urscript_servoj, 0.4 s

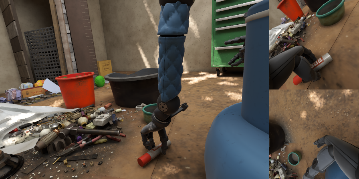R joints 11 -2 -11 108 22 -74 92, 484 -53 343, 11 91 -41, 24 -42 -88, 96, tips 17 -13 122, 29 106 123, 6 107 125, -13 40 66. L joints 23 12 -30 16 -103 -20 172, 281 367 25, -12 -8 -99, -78 -60 14, 42, tips 17 -18 123, 26 -76 124, 6 -76 124, -13 -40 67. Torso joints 13. Camera -244 457 398, 97 -5 -24, -7 -99 -10
servoj([0.1857, -0.0291, -0.1843, 1.8844, 0.3781, -1.2835, 1.6083]) # right
rq_move(0) # right
set_thumb([0.017, -0.013, 0.122]) # right
set_index([0.029, 0.106, 0.123]) # right
set_middle([0.006, 0.107, 0.125]) # right
set_ring([-0.013, 0.040, 0.066]) # right
servoj([0.3931, 0.2020, -0.5237, 0.2802, -1.8000, -0.3522, 2.9947]) # left
rq_move(144) # left
set_thumb([0.017, -0.018, 0.123]) # left
set_index([0.026, -0.076, 0.124]) # left
set_middle([0.006, -0.076, 0.124]) # left
set_ring([-0.013, -0.040, 0.067]) # left
set_torso([0.013])

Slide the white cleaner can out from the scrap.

set_index([0.029, 0.106, 0.124]) # right
servoj([0.4056, 0.1984, -0.5414, 0.2537, -1.8142, -0.3547, 3.0299]) # left
rq_move(159) # left
set_thumb([0.017, -0.022, 0.123]) # left
set_index([0.026, -0.073, 0.124]) # left
set_middle([0.006, -0.072, 0.124]) # left
